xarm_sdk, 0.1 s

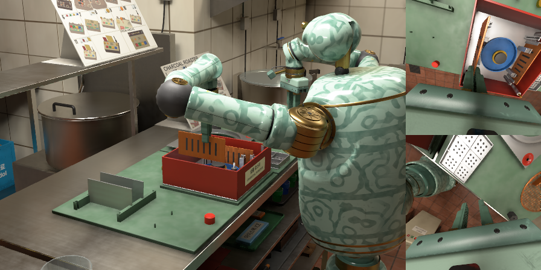R 380 -297 1036, 0 -1 -100, 87 -49 0, 25. L 440 142 1042, 0 2 -100, 14 -99 -2, 2. Base. Camera -457 1361 1567, 57 -76 -32, -80 -60 -1
right.set_servo_cartesian([380.3, -297.1, 1036.4, 180.0, 0.5, 60.5])
right.set_gripper_position(193)
left.set_servo_cartesian([439.5, 142.1, 1041.9, -179.1, 0.1, 8.0])
left.set_gripper_position(19)
base.move(0.0, 0.0, 0.0)

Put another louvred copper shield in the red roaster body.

right.set_servo_cartesian([380.3, -296.8, 1036.7, 180.0, 0.5, 60.5])
left.set_servo_cartesian([434.1, 132.3, 1027.3, -179.9, 0.0, 7.7])
left.set_gripper_position(0)
base.move(0.0, -0.1, 0.0)
